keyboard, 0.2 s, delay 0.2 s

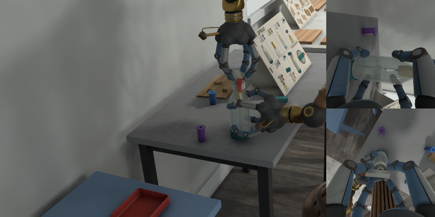R 187 555 1476, -1 100 0, 65 0 76, 60, tips 0 -40 179, 38 0 178, 0 39 179, -41 0 178. L 187 714 1475, -74 17 65, -56 -70 -45, 96, tips 0 57 178, 57 2 178, -3 -59 178, -56 -1 178. Base. Camera 809, -5 41 91, 99 13 0

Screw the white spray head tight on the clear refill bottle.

R> r1 q17 z4 L> x15 middle 2 0 0 ring 0 0 1
